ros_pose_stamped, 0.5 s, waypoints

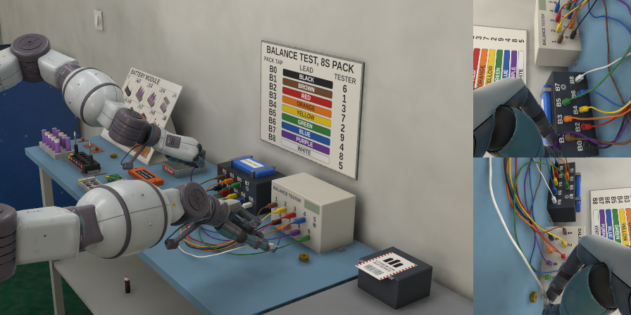R 794 -600 83, 64 -46 -61, 63 77 8, 0, tips 20 45 153, 26 70 156, 8 56 78. L 875 -161 134, 66 44 -62, -61 79 -9, 0, tips 20 -46 153, 24 -71 155, 9 -56 78. Base. Camera -26 -1702 763, 53 78 -32, 83 -56 0
right_pose: {position: {x: 0.7943, y: -0.6001, z: 0.0832}, orientation: {x: 0.316, y: 0.840, z: -0.115, w: 0.425}}
right_gripper: {position: 0.0000}
right_thumb: {thumb_x: 0.0203, thumb_y: 0.0450, thumb_z: 0.1531}
right_index: {index_x: 0.0259, index_y: 0.0703, index_z: 0.1555}
right_middle: {middle_x: 0.0085, middle_y: 0.0557, middle_z: 0.0784}
left_pose: {position: {x: 0.8753, y: -0.1612, z: 0.1340}, orientation: {x: -0.308, y: 0.844, z: 0.104, w: 0.426}}
left_gripper: {position: 0.0000}
left_thumb: {thumb_x: 0.0200, thumb_y: -0.0458, thumb_z: 0.1529}
left_index: {index_x: 0.0241, index_y: -0.0714, index_z: 0.1553}
left_middle: {middle_x: 0.0089, middle_y: -0.0560, middle_z: 0.0782}
base: {forward: 0.0000, left: 0.0000, turn_left: 0.000}

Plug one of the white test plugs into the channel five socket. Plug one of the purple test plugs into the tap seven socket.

right_pose: {position: {x: 0.8237, y: -0.5949, z: 0.0873}, orientation: {x: 0.222, y: 0.870, z: -0.069, w: 0.436}}
right_thumb: {thumb_x: 0.0243, thumb_y: 0.0580, thumb_z: 0.1496}
right_index: {index_x: 0.0260, index_y: 0.0573, index_z: 0.1510}
right_middle: {middle_x: 0.0085, middle_y: 0.0552, middle_z: 0.0786}
left_pose: {position: {x: 0.8787, y: -0.2006, z: 0.1325}, orientation: {x: -0.209, y: 0.875, z: 0.053, w: 0.433}}
left_thumb: {thumb_x: 0.0244, thumb_y: -0.0667, thumb_z: 0.1452}
left_index: {index_x: 0.0281, index_y: -0.0494, index_z: 0.1473}
left_middle: {middle_x: 0.0089, middle_y: -0.0560, middle_z: 0.0781}
